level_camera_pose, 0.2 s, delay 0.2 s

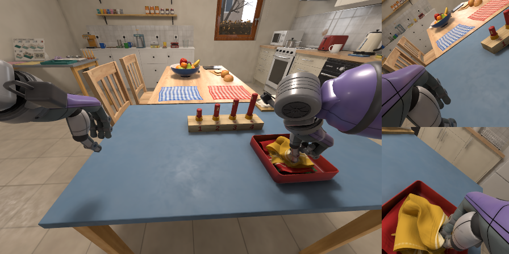R 302 291 266, 0 100 0, 99 0 12, 0, tips 6 44 124, 20 47 124, 6 45 63, -10 44 55. L -205 195 229, -1 100 9, 6 9 -99, 25, tips 15 -27 124, 21 -67 125, 4 -67 125, -12 -67 122. Base. Camera 338, 0 57 82, 100 0 0
R576573317500600500599500512000t500500500i500500500m500500500r500500500 L449549307499600509506509401025t500500500i500500500m500500500r500500500 B500500500

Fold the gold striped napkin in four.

R575573316500600501599500512000t510503499i498499499m500500502r500498503 L449549307499600509506509401026t500500501i500499500
